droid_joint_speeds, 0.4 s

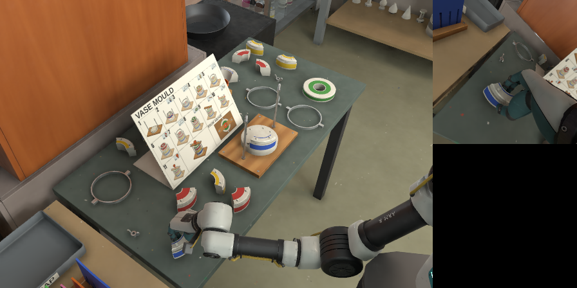R joints 25 0 68 -18 -59 31, 582 -276 54, 1 0 -100, 89 -45 1, 28, tips 15 26 124, 23 68 125, 6 69 125, -10 41 57, -22 41 52. Torso joints 444. Base. Camera 410 357 1148, 8 -69 -72, -99 -12 0

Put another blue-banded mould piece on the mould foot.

[-0.45, 0.15, 1.16, 0.74, -0.51, -1.06, 0.86, 0.000, 0.000, 0.000, 0.000, 0.000, 0.000, 0.000, 0.000, 0.000, 0.001, 0.004, -0.002, 0.000, 0.000, 0.000, 0.000, 0.000, 0.000, 0.000]
